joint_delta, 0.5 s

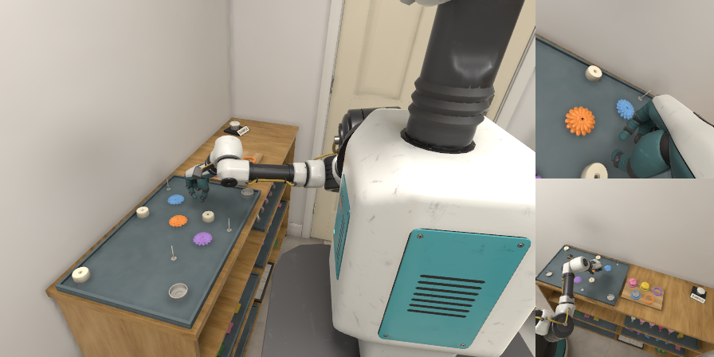R joints -7 50 113 21 -67 46, 437 -459 88, 6 -3 -100, 91 -41 7, 5, tips 15 32 124, 16 61 125, 6 44 74, -10 40 66, -21 39 60. Torso joints 358. Base. Camera 139 305 650, 9 -85 -52, -99 -13 4

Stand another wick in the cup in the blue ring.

R570271581447399236501i500500500m500500499r500500500l500500500 B500500500
